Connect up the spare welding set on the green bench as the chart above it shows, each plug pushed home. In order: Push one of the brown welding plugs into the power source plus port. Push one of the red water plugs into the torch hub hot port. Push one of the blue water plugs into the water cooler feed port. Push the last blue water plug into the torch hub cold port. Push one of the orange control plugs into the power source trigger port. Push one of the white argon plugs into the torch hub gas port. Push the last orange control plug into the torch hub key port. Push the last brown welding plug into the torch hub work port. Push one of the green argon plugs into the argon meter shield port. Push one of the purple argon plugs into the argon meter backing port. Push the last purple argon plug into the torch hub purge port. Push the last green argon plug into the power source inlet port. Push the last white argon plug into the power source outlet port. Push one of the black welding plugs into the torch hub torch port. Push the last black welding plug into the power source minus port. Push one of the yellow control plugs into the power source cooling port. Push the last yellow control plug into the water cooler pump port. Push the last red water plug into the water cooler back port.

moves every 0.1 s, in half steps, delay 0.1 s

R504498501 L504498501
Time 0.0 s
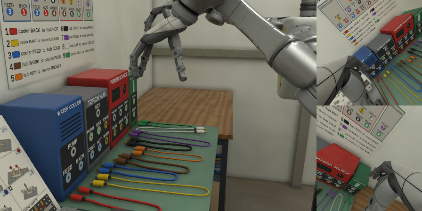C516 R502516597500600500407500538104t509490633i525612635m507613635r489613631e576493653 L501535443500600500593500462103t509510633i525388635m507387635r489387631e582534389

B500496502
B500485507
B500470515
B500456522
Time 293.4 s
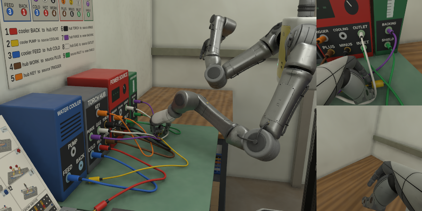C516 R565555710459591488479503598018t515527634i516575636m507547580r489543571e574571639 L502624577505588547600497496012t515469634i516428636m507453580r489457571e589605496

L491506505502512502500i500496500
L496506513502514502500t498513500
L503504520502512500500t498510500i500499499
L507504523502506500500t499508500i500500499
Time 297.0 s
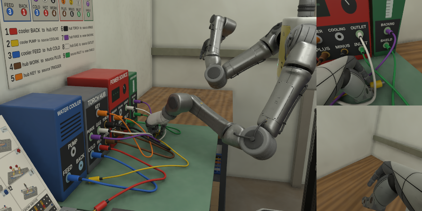C516 R566555710459591488479503598018t515527634i516575636m507547580r489543571e574571639 L499624575509587548599497486005t516464635i517434636m507452570r489455562e586602491

L497500454i501508498r500500501
L499500466t501490497i501509497m499500500r500499500e500488470
Lt501489497i501511497m500500498r500499499e498492484
Lt501488496i502512496m500499498r500499498
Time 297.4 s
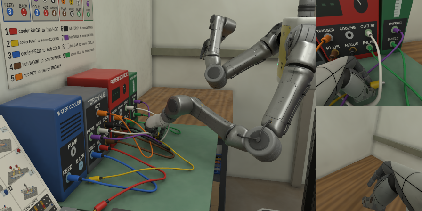C516 R566555710459591488479503598018t515527634i516575636m507547580r489543571e574571639 L498625567509587548599498486004t516464634i517434636m507452571r489454563e587600485

L502498500t501486496i502513496m500499498
Lt501485496i502514496
Lt501488496i502512496m500501500
Lt500497498i501503498m500501505r500502505
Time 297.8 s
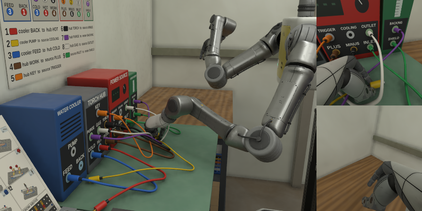C516 R566555710459591488479503598018t515527634i516575636m507547580r489543571e574571639 L498625567509587548599497486004t516464635i517434636m507451569r489454561e587600485

Lt499506499i500494499m500501509r500503507
Lt499508500i499491500m500501509r500501506
Lt498509500i498491500r500501506
Lt499505500i498493500
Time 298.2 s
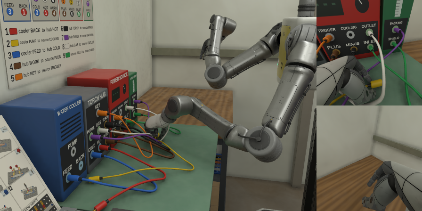C516 R566555710459591488479503598018t515527634i516575636m507547580r489543571e574571639 L498625567509587548599497486016t515472634i516426635m507453579r489456570e587600485

Lt500502500i499496500m500500502
hold
L503500508
L503500518i499500500
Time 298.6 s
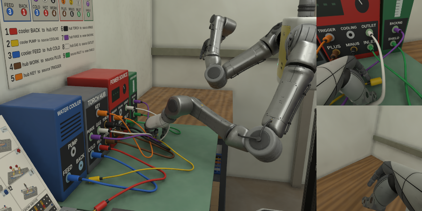C516 R566555710459591488479503598018t515527634i516575636m507547580r489543571e574571639 L498625567509587548599497486018t515473634i516424635m507453580r489457571e587600485

L503500520
Li499501500
L503500504
Li500501501
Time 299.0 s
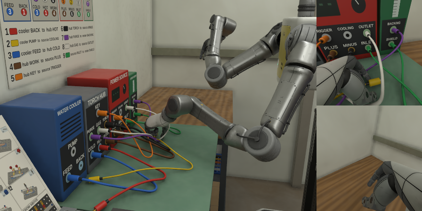C516 R566555710459591488479503598018t515527634i516575636m507547580r489543571e574571639 L498625570509587548599498486018t515473634i515424635m507453580r489457571e586600487

hold
L502500502i500502500
Li501500500
L498500502t500502500i501498500
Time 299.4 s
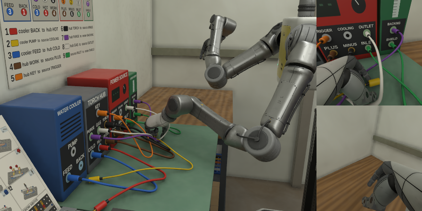C516 R566555710459591488479503598018t515527634i516575636m507547580r489543571e574572639 L498625570509587548599498486017t515473634i516426636m507453580r489457571e586600487

L490498501i500497500
L488496502i500496500
L490496503t500501500
L497498508i500497500
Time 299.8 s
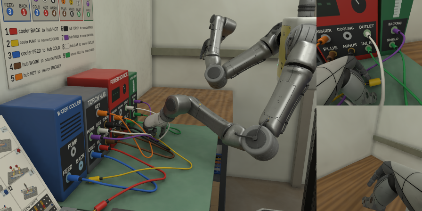C516 R565555710459591488479503598018t515527634i516575636m507547580r489543571e574572639 L496624570509587548599497486021t514475634i517423636m507453580r489457571e584600488

L503498518
L505500518
L504500512
L503500506i499500500
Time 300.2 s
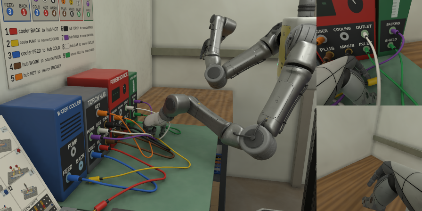C516 R566555710459591488479503598018t515527634i516575636m507547580r489543571e574571639 L496625573509587548599497486021t514475634i516422636m507453580r489457571e584600490

hold
hold
hold
L500500502t500498500i500503500
L499500504t501496500i501506500
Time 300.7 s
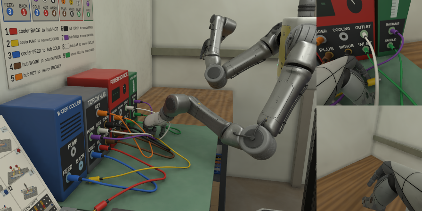C516 R566555710459591488479503598018t515527634i516575636m507547580r489543571e574571639 L496625573509587548599497486021t514475634i516422636m507453580r489457571e584600490

hold
Lt500497500i500506500
Lt501497501i500505500
Li500505500
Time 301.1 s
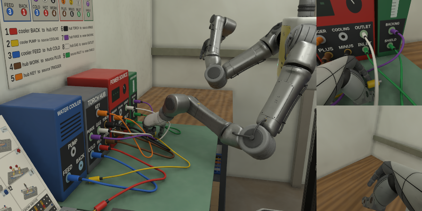C516 R566555710459591488479503598018t515527634i516575636m507547580r489543571e574571639 L496625574509587548599497486013t515471634i516429636m507453580r489457571e584600491

Lt500496500i500506500
Lt501494500i500506500
Li501506500
Lt500498500
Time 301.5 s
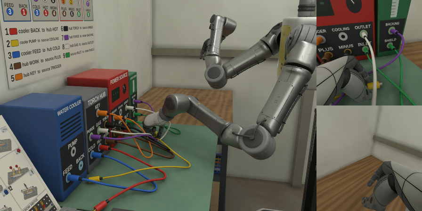C516 R566555710459591488479503598018t515527634i516575636m507547580r489543571e574571639 L496625574509587548599497486006t516467635i517435636m507453580r489457571e584600491

Lt501488497i502513496m499500499r500500499
Lt503473490i505527488m500500497r500500497
Lt505461482i507537480m500500496
Lt505461482r500500497
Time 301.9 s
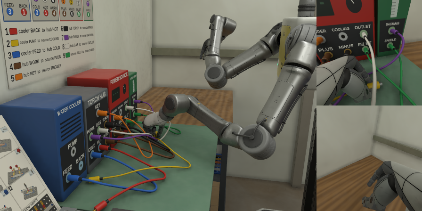C516 R566555710459591488479503598018t515527634i516575636m507547580r489543571e574572639 L496625574509587548599497486004t516466634i517438636m507453578r489457569e584600491

Lt504466485i507533483m500500497r500500497
Lt503474490i505526489m500500497r500500497
Lt502481494i503519493m500500497r500500497
Lt502481494m500500497r500499497
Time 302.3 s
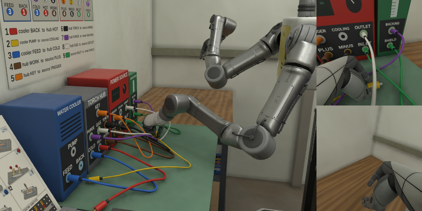C516 R566555710459591488479503598018t515527634i516575636m507547580r489543571e574571639 L496625574509587548599497486004t516466634i517437636m507453574r489457565e584600491

L501492490t502478493i504522492m500500497r500499497
L503484475t502480494i503520493m500500497r500499497
L503470465t502480494m500500497
L505458463t502479493m500500497r500499498
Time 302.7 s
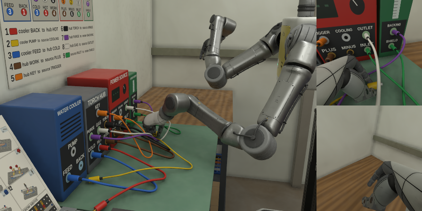C516 R565555710459591488479503598018t515527634i516575636m507547580r489543571e574571639 L496621569509587548599497486005t516466635i517437636m507453570r489455561e584599487

L504464473t502477492i504522491m500499497r500498499
L502482488t503473491i505526489
Lt503476492i505524490r500499499
Lt502479493i503520492
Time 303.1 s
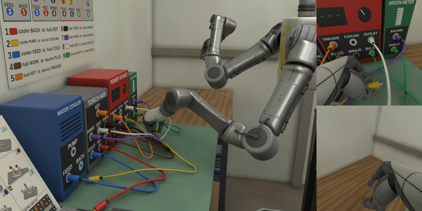C516 R565555710459591488479503598018t515527634i516575636m507547580r489543571e574571639 L496617566509587548599497486005t516466635i517437636m507452568r489453560e583598484

Lt502479493i504520492
L502496498t502479493
L502492498500496500500t502479493
L501480496500484500500t502479493
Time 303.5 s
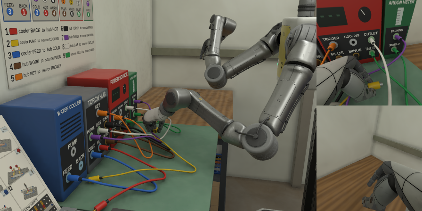C516 R566555710459591488479503598018t515527634i516575636m507547580r489543571e574571639 L496617566509587548599497487005t516466635i519437636m507452568r489453560e584598484

L501468492500470500500t502479493
L501460492500462500500t502479493
L501460492500460500500t503475492i503524490
L499462494500460500500t503472490i503528488
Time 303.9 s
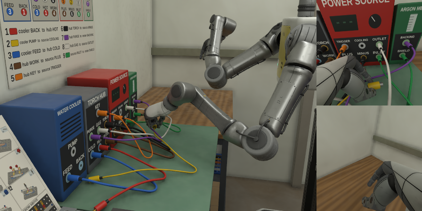C516 R566555710459591488479503598018t515527634i516575636m507547580r489543571e574571639 L495609564495587549599497515005t516466635i517438636m507452568r489453560e586601490

L497466494498460500500t504468487i506531485
L495468495498460500500t504464485i507534483
L495472497498460500500t505461482i507537480
L493472497500462500500t505459481i507539478e483502547
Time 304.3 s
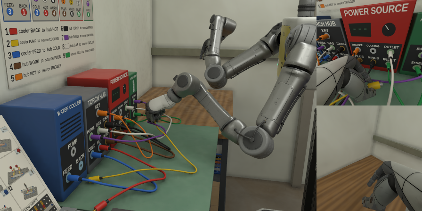C516 R565555710459591488479503598018t515527634i516575636m507547580r489543571e574571639 L494604563483587546592497539004t516466635i518438636m507452567r489453560e585604500

L492474499500462500500t505460481e479498548
L490476499498462500500t505460481e477496552
L490478499498460500500t505460481e476494556
L488480502498460500500t505460481e474492556
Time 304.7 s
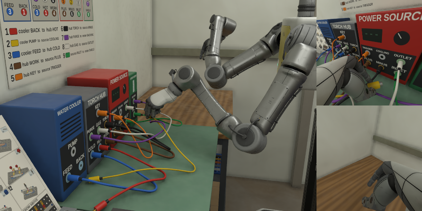C516 R565555710459591488479503598018t515527634i516575636m507547580r489543571e574572639 L491599562471587540577497563004t516465635i518438636m507452567r489453560e581604510

L484480502498460500500t505460481e472486557
L478482501498462498500t505460481e468482557
L476486501500462498500t505460481e466478556
L472488502500460498500t505460481
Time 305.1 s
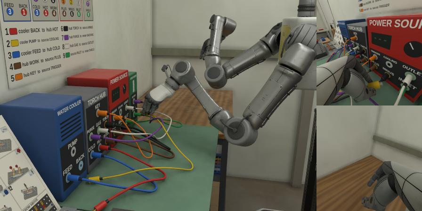C516 R566555710459591488479503598018t515527634i516575636m507547580r489543571e574572639 L486596562462588530556496582004t516465635i518438636m507452567r489453560e576601521

L468490503498460498500t505460481
L466492503498462498500t505460481
L462494505498464498500t505460481
L454500507498470498500t505460481
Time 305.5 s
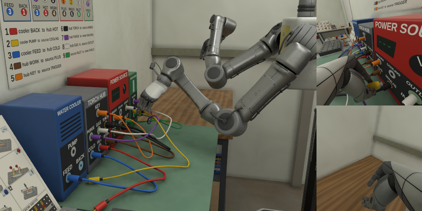C516 R566555710459591488479503598018t515527634i516575636m507547580r489543571e574572639 L477595562457589516529496596004t516465635i518438636m507452567r489453560e568595532

L453504509498480498500t505460481
L470502504500490500500t505460481
Lt505460481
L504498497t505464484i507536481
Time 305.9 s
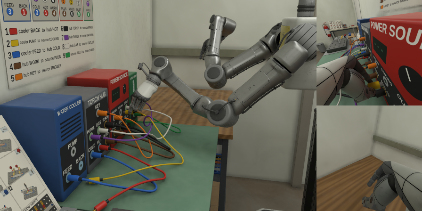C516 R565556710459591488479503598018t515527634i516575636m507547580r489543571e574572639 L472596563457589513522497598004t516465635i518438636m507452567r489453560e564590538

Lt503471489i505528487m500499499
Lt502479493i503521492r500499499
Lt502479493
L500500500t502479493i504521492r499500500
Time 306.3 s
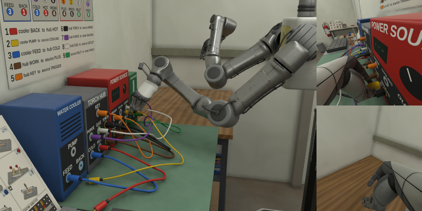C516 R566555710459591488479503598018t515527634i516575636m507547580r489543571e574571639 L472596563456589513522497597005t516466635i517437636m507451567r489453559e564590537

Lt502479494m500501501
L502498500t502479494
Lt502479493r500500501
Lt502479493
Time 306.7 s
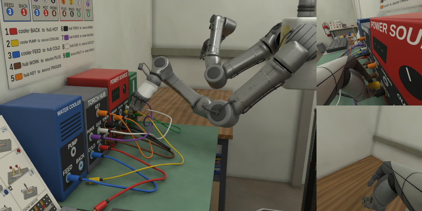C516 R566555710459591488479503598018t515527634i516575636m507547580r489543571e574571639 L472596563456589513522497597004t516465635i519437637m507452568r488453560e564590537

Lt502479493
Lt503479493
Lt503479493
Lt503479493
hold
L498498500500490500500
L492498503500476500500
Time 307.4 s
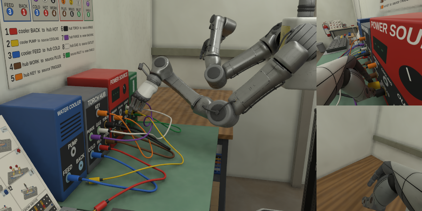C516 R566555710459591488479503598018t515527634i516575636m507547580r489543571e574572639 L472596563456589513522497598004t516465635i519437637m507452568r488453560e564590538

L492498503500478500500e481474525
L498498500
L502496498500496500500
hold
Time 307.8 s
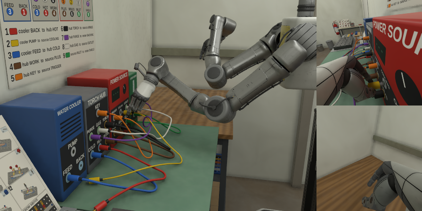C516 R565555710459591488479503598018t515527634i516575636m507547580r489543571e574571639 L470596564455589507510497599004t516465635i519437637m507452568r488453560e562587541

L502498500500500500500
hold
hold
hold
L502498498
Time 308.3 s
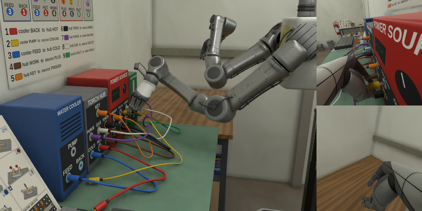C516 R566555710459591488479503598018t515527634i516575636m507547580r489543571e574571639 L470596564455589507510497599004t516465635i519437637m507452568r488453560e562586541

L498498498
L494498499
L492498499
L492498501
L494498501
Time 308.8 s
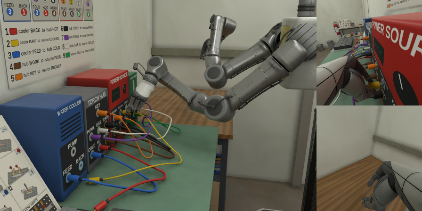C516 R566555710459591488479503598018t515527634i516575636m507547580r489543571e574571639 L469596564455589507509497600004t516465635i519437637m507452568r488453560e561585542

L496498501t505477492i502523490
Lt506474490i503527488
Lt506470488i504530486
Lt506466486i505533484
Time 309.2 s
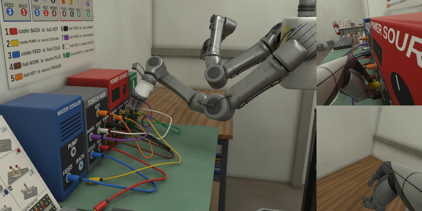C516 R566555710459591488479503598018t515527634i516575636m507547580r489543571e574571639 L468596564455589507510497599004t516466635i517438636m507452568r488453560e561585542

Lt507462483i507536482
Lt507459481i508539479
L498498498t508457478i509541476
L494498499t508457478i509542475
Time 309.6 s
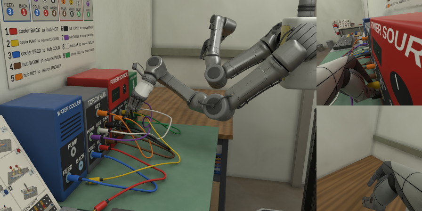C516 R566555710459591488479503598018t515527634i516575636m507547580r489543571e574571639 L468596564455589507510497599004t516465635i517437636m507452568r488453560e561585542

L490498499t508457478
L486498500t508457478
L484498500t508457478
L480500501t508457478
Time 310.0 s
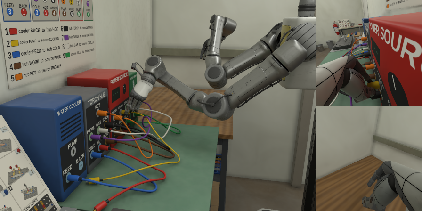C516 R566555710459590488479503598018t515527634i516575636m507547580r489543571e574571639 L467596564456589507510497599003t516464635i517437636m507452568r488453560e559584543

L482500501t508458479
L486496500t506458479
L490496499t506458479
L498496498t506458479
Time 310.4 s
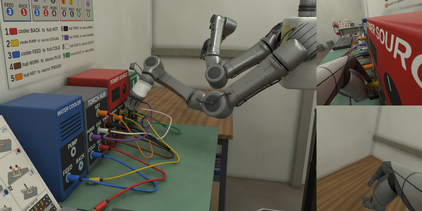C516 R566555710459590488479503598018t515527634i516575636m507547580r489543571e574572639 L466596565456590507510497599003t516464635i517437636m507452568r488453560e559583543

L502496498t506458479
Lt506458479
Lt506458479
Lt506458479
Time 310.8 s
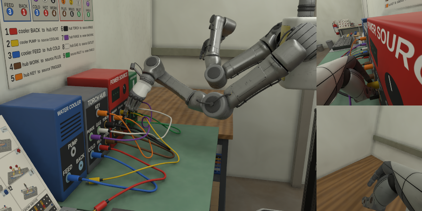C516 R565555710459591488479503598018t515527634i516575636m507547580r489543571e574571639 L466596565456589507510497599003t516464635i517437636m507452568r488453560e559584543

Lt506458479
Lt503473490i505528488
Lt501495499i501505499
Lt500501500i500499500
hold
Lt500500499i500500499
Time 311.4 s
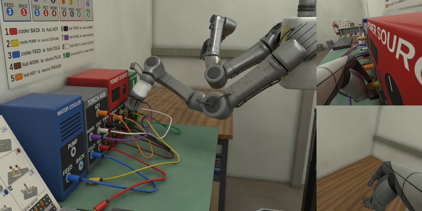C516 R566555710459591488479503598018t515527634i516575636m507547580r489543571e574571639 L466596565455589507510497599007t516466635i517435637m507452568r488453560e559583543

Lt500500499i500500499
Lt499503499i499497499
Lt499506500i499493499m500500502r500502504
Lt499508500i499490499m500501508r500501505
